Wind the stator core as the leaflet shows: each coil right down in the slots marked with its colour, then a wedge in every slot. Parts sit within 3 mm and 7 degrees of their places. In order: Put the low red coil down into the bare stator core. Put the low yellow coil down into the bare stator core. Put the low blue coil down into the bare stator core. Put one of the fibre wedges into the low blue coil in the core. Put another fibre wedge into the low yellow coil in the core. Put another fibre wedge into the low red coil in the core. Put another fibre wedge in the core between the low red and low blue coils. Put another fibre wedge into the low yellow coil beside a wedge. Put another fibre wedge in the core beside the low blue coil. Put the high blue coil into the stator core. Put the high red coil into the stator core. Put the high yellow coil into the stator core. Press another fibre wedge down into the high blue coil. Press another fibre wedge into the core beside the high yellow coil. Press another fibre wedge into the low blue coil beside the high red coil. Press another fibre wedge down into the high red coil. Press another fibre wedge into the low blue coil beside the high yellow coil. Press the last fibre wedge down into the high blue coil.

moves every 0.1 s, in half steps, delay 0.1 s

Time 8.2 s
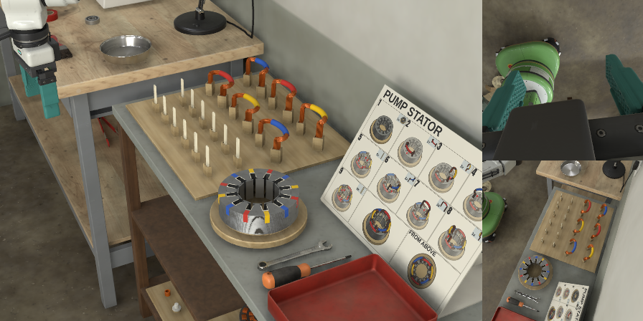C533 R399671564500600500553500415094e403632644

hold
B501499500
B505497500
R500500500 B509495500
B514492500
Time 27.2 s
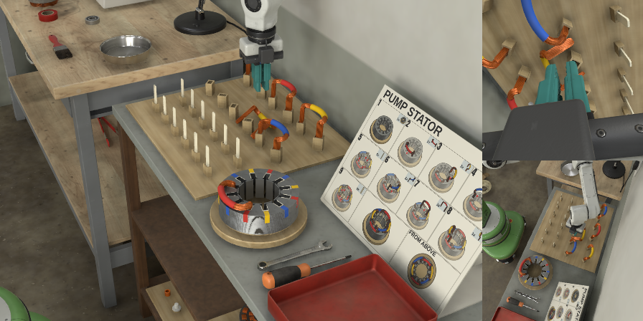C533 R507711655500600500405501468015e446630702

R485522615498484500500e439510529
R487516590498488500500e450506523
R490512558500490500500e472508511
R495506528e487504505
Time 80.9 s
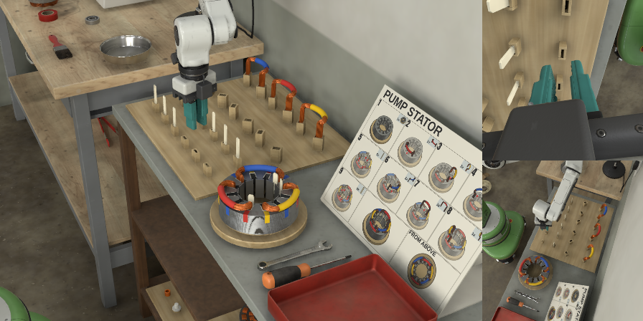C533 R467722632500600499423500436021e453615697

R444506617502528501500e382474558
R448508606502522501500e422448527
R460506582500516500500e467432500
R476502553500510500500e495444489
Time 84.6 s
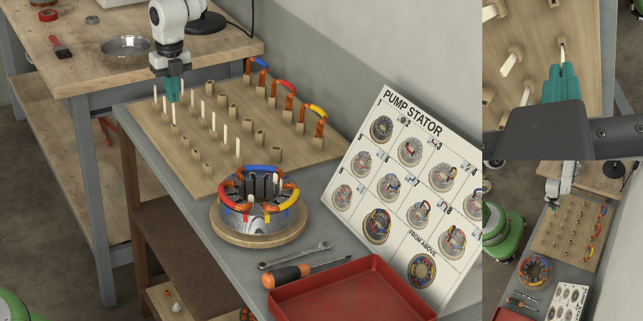C533 R452723663500600500410500457002e431597706

hold
Re516490490
Re530480480
Re537476474
R501488496
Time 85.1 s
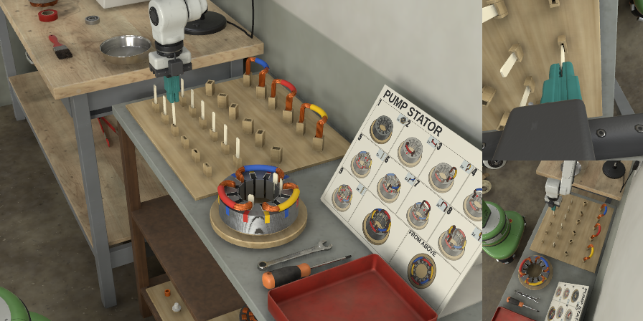C533 R452723663500600500410500457002e434595705

R503474489
R516462465e507478488
R532458430e513506495
R546454402500508500500e519538503
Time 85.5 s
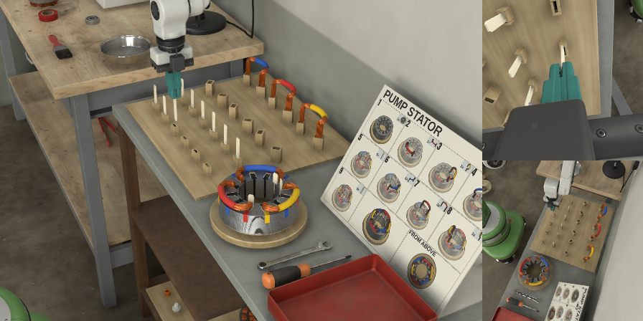C533 R454717658500600500410500457002e437590701

R552452386500516500500e535564502
R557456379500526500500e568558477
R560464374500536500500e601540440
R563476369500544500500e617522414
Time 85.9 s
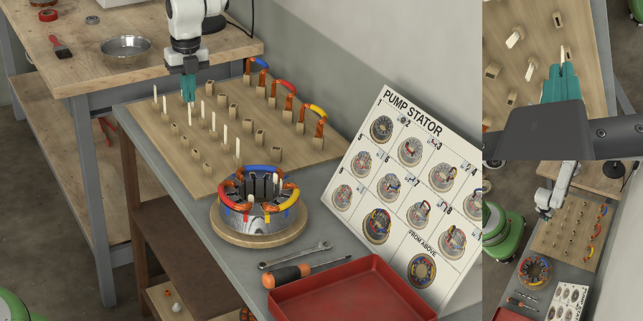C533 R465708634500600500405500470002e445600700

R562486367500546500500e614520402
R563494369500546498500e603524392
R561500370500546498500e590526389
R561502370500544500500e578528390
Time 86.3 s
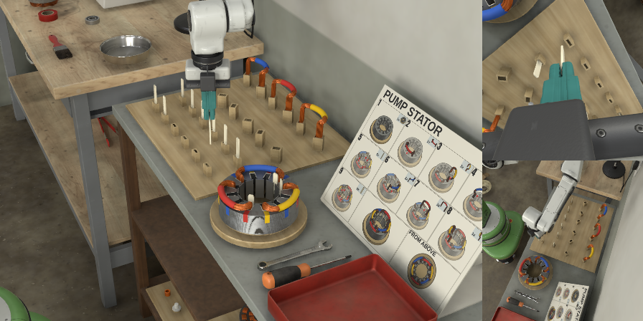C533 R479705606500600501400500503002e469605680

R559500372498542500500e564528392
R550500393498534499500e546522409
R537500423500524498500
R522500455500514498500
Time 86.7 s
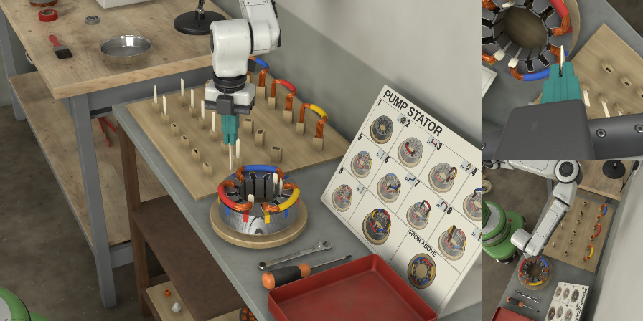C533 R490706582500600500405500530002e483610657

hold
hold
hold
hold
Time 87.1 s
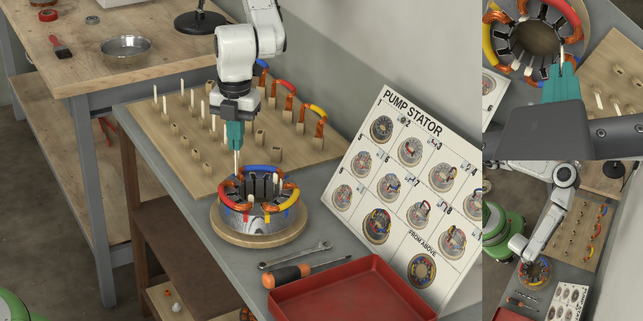C533 R492706578500600500406500534002e485612652

hold
hold
hold
R500498502
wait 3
Re499516506
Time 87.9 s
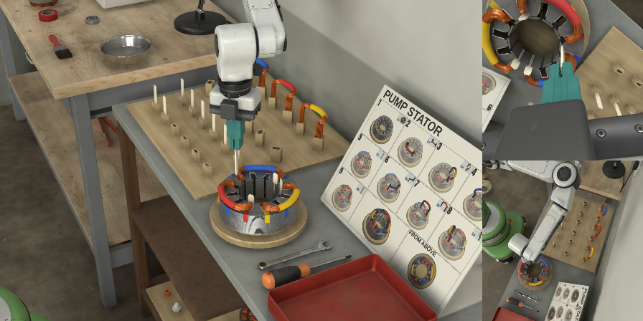C533 R492706579500600500406500534002e485612653

Re497546521
Re496568524
hold
Re490578519
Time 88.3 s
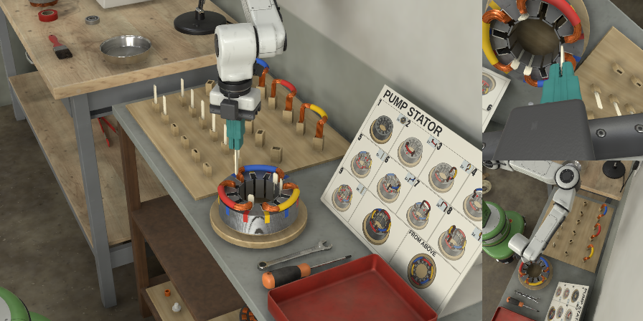C533 R492706579500600500406500534002e484620656

Re485598522
Re483590516
Re483574508
Re482580500
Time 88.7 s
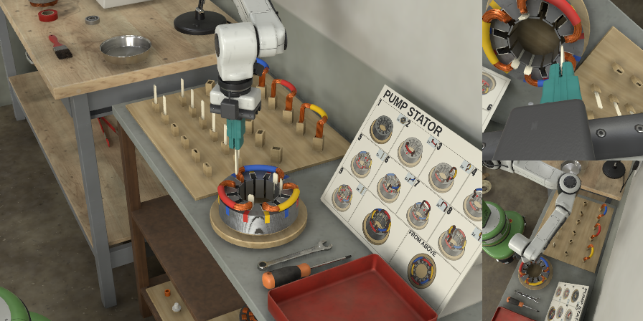C533 R492705579500600500406500534002e481636660

Re479578499
Re480572493
hold
Re495518497
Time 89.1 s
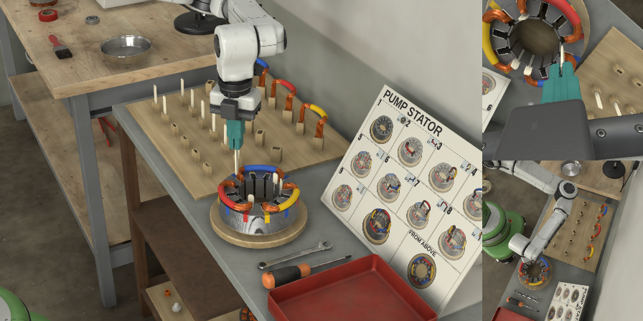C533 R492706579500600500406500534002e477652660

hold
hold
hold
R500510498
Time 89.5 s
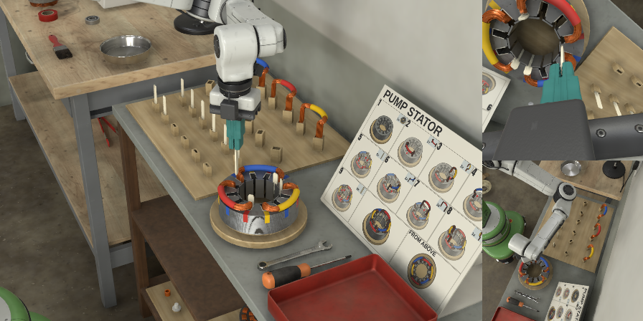C533 R492706579500600500406500534002e477654659

R500522498
R498530500
R499532502
R498526500
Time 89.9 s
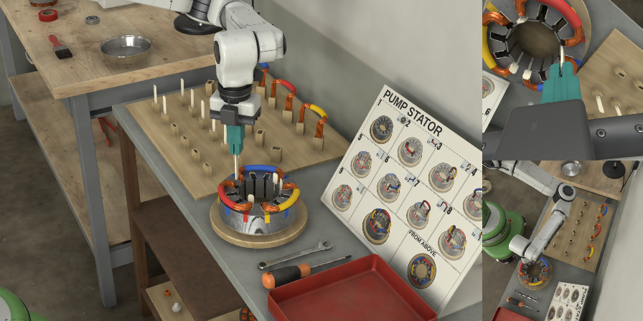C533 R492710579500600500406500534002e476656659

R500520498
R502516500
R504514499
R504512499
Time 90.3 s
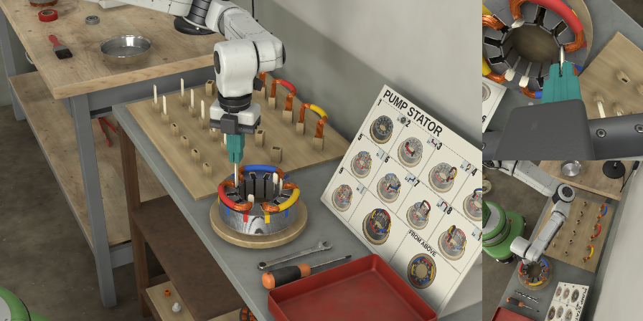C533 R492715579500600500406500534002e475659659

R500518500
R498538500
R498554500
R498554500
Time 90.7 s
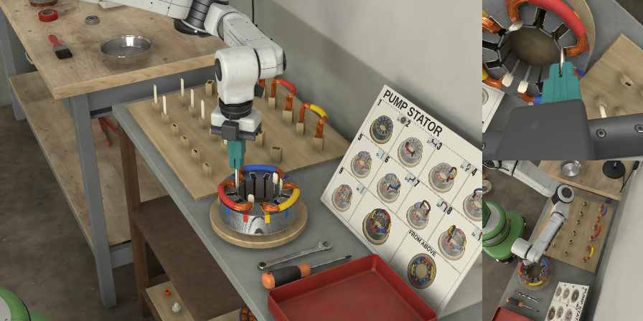C533 R492719579500600500406500534002e474661659

R498540500
R500522500
hold
hold
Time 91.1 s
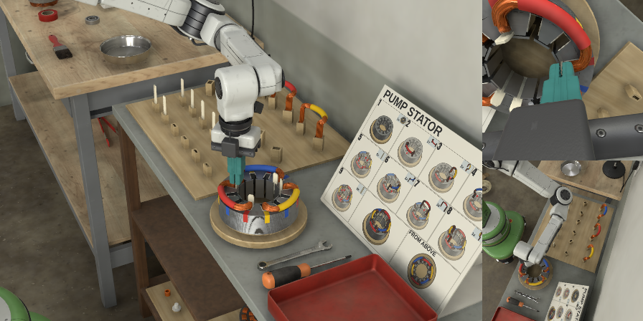C533 R492728579500600500406500534002e472666658

R498500500500500500519
hold
hold
hold
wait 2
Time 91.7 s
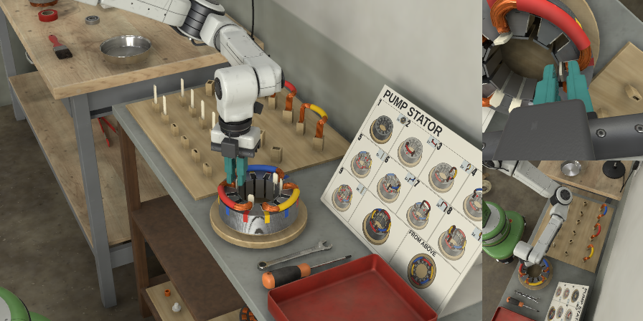C533 R492728579500600500406500534019e471666659

R500496500
R500480500
R498462507e507478511
R485454530500498500500e496476534
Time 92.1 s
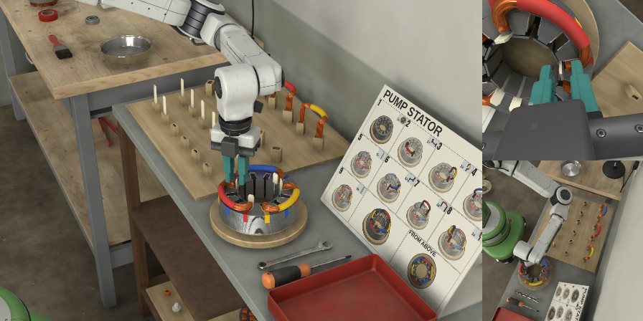C533 R492727579500600500406500534021e472665659

R472458561500494500500e476482561
R456476591500488500500e450494589
R449492611500482500500e425500605
R443502619500476500500e407502609
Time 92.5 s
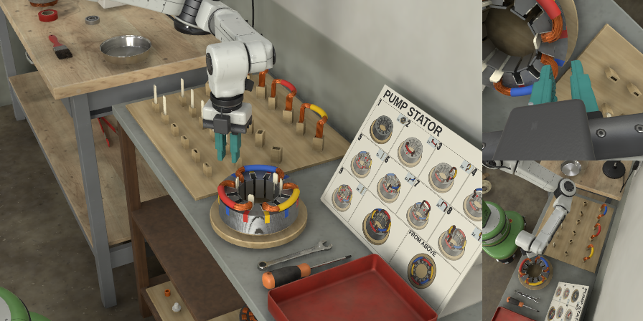C533 R486719590501600500405501530021e467662671

R443506621500472502500
R443508621500468502500
R443506621500466502500
R441506622500468500500
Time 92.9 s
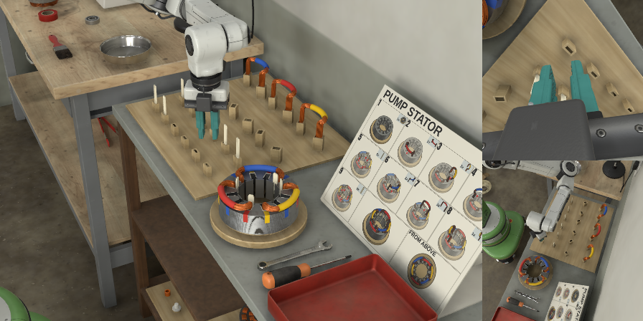C533 R474720615501600500401501510021e445662693

R441508622502468500500
R443508621502468501500
R443508619500468502500
R443506619500468502500
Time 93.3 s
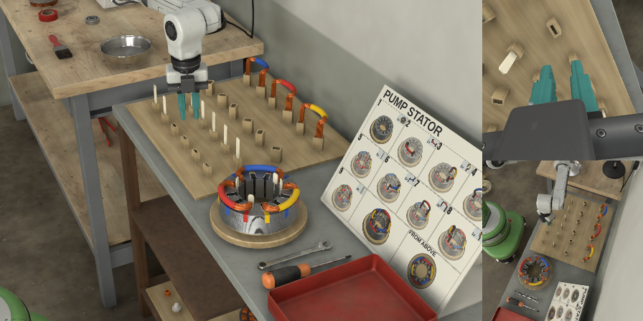C533 R462721641501600500401501487021e414658708

R443506619500468500500
R444506617500472500500
R449506609500476500500e384454496
R459504584500482500500e421464490
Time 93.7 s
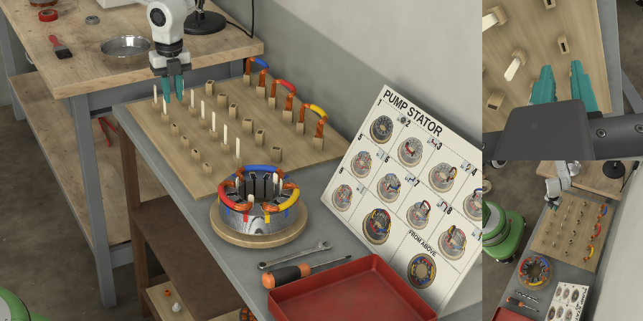C533 R450723666501600500406501465021e382650711

R473502558500490500500e449476492
R486502528e474492494
hold
hold
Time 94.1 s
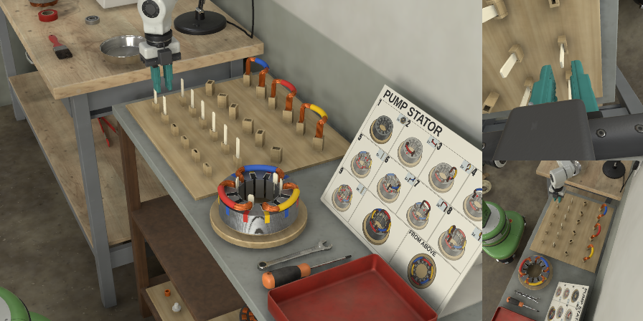C533 R444724679501600500410500457021e369644709

hold
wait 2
R502498500
hold
hold
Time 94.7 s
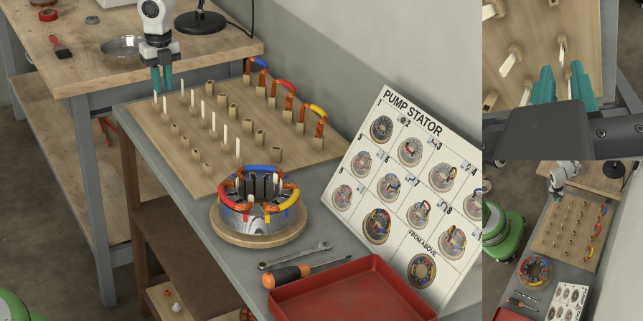C533 R444724679501600500410500457021e370644710

R500500498
hold
hold
R500514500
R500528500500498502500
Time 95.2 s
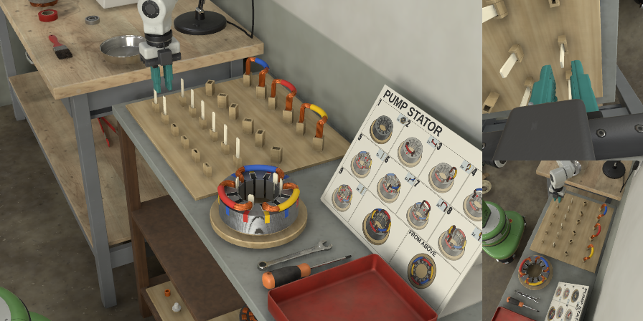C533 R444724679501600500410500457021e370645710

R500534500
R500530498
R498518499
R498506499
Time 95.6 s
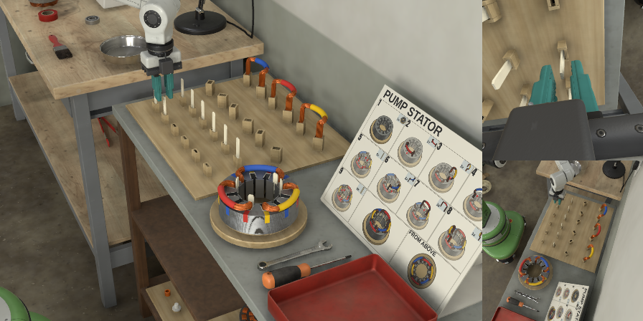C533 R444731679500600500410500456021e371648709

R500500500
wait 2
R500498500502500500479
hold
R500500500500500500500
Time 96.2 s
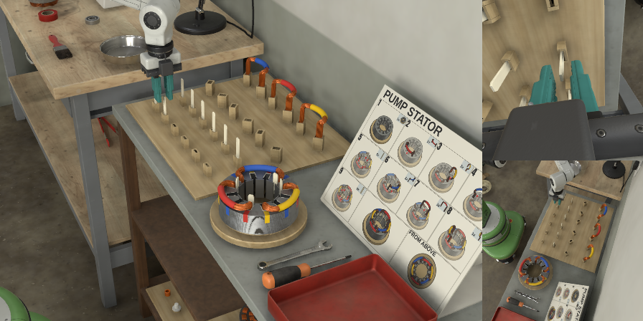C533 R444731679500600500410500456021e371649709

hold
hold
hold
hold
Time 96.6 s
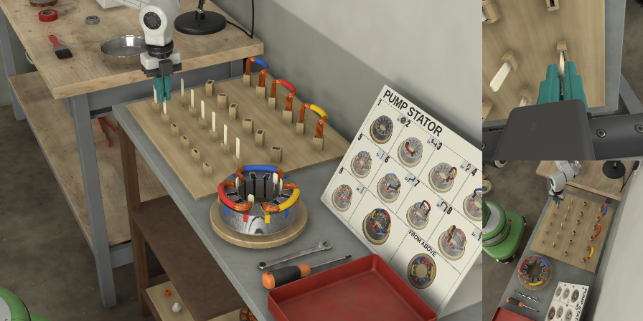C533 R444731679500600500410500456003e371649709

hold
R500486500
R500466500
R500440498
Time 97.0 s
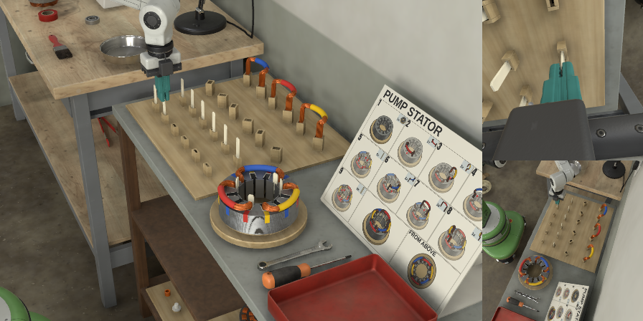C533 R444730679500600500410500456002e371648709

R500416498
R509410479500498500500
R525422451500492500500
R544442419500484500500
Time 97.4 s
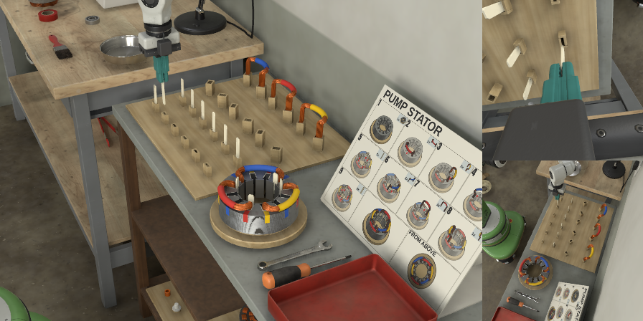C533 R444714677500600501410500456002e371640711

R556462394498476500500
R563480379498468500500e659542502
R564492375500462500500
R566496375500456500500
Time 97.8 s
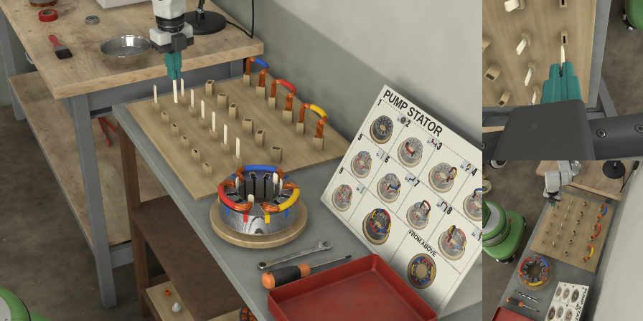C533 R455706657500600500419500442002e396645714

R566500375500454498500
R564500375500452498500e663528435
R564500375500452500500e659508426
R565500377500454500500e646502415
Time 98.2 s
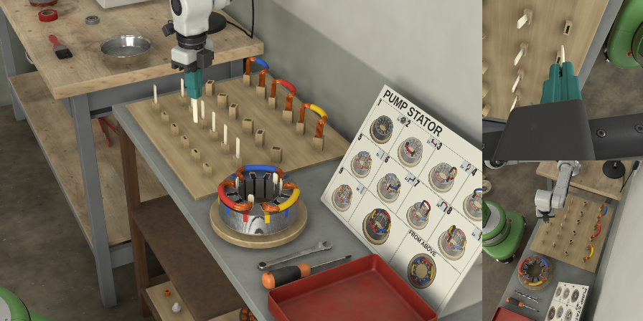C533 R469705631500600501442501419002e431655704

R564502375498454499500e631494406
R564500375498452499500e616496395
R567500377500452498500e598508389
R567502377500454498500e584514381
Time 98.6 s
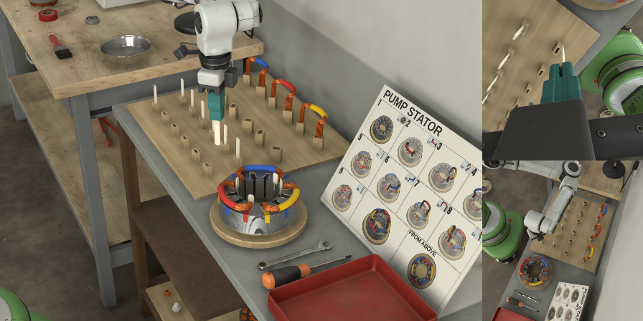C533 R483705605499600501472500404002e460654684

R565502377500456498500e572508381
R565500379500460498500e562502382
R566500381498466499500e551496382
R555500398498474499500e537494398
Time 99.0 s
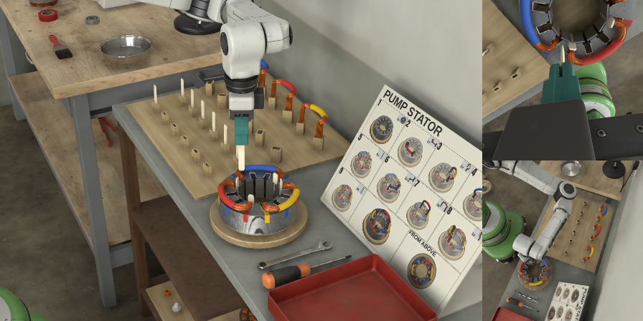C533 R496706579499600501504501400002e477656658

R542500426499482496500e523492426
R526500456499490496500e512494458
hold
hold
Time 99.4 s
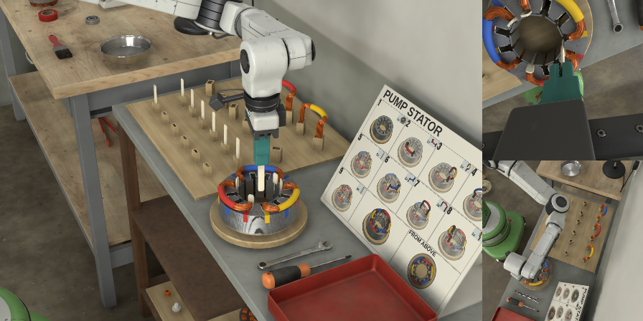C533 R505706562500600501518501402002e483654641

hold
hold
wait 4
R500500502
hold
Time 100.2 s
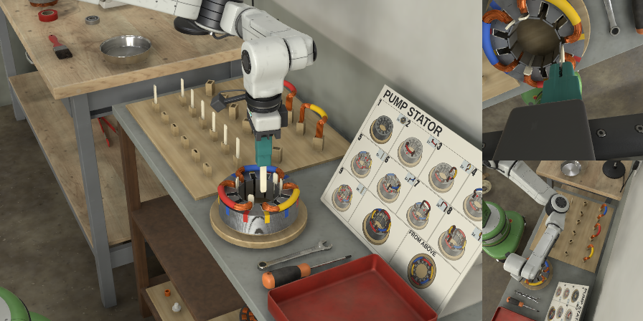C533 R506706562501600500518500402002e483654641

hold
hold
R500510498500500502500
R500520498
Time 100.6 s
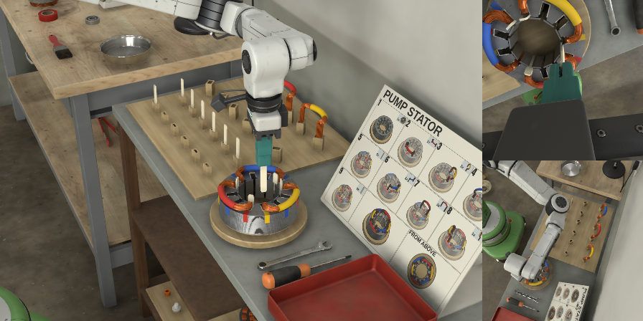C533 R506706562501600500518500402002e483654641

R500530498
R500530498
R500526500
R500520500
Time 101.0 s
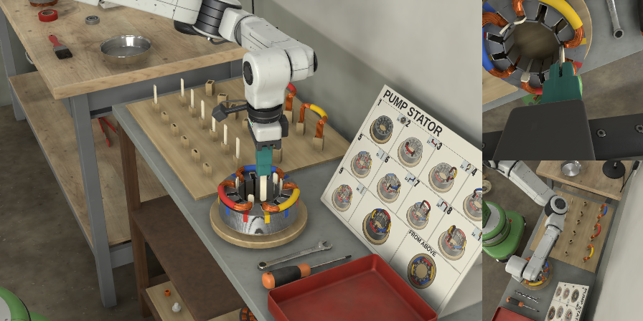C533 R506712562500600501518501402002e482657640

R499516502
R499512504
R499512504
R500520500
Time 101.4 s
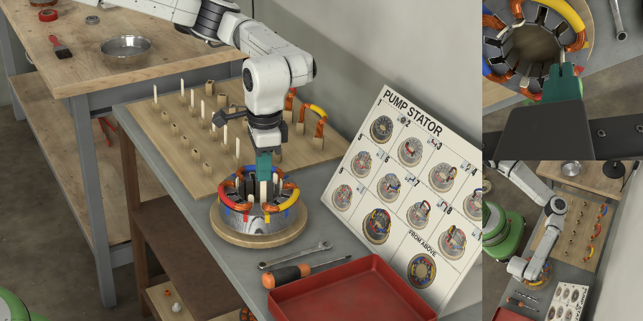C533 R506715563500600500518500402002e481659641

R500538498
R500554498e491520496
R500554498e491518498
R500540500
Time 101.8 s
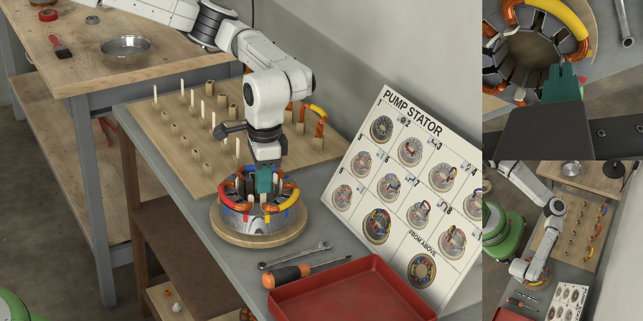C533 R506724562500600501518501402002e479662640

R500520500
hold
R500500500
hold
hold
R500500500500500500519
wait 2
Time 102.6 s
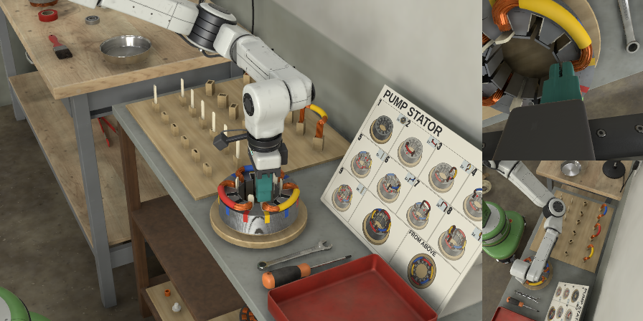C533 R506728562500600500518500402002e478664640

hold
hold
hold
R498488500
